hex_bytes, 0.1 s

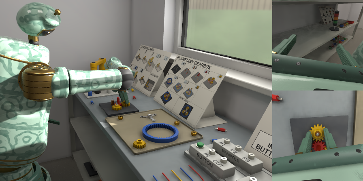R -54 471 1301, 27 95 18, 55 0 -84, 33. L -479 669 1342, 95 7 -32, -32 25 -91, 110. Base. Camera 1276, 0 30 95, 100 -1 0

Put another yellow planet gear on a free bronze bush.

800800800800800800AA3800800800800800800000800800800
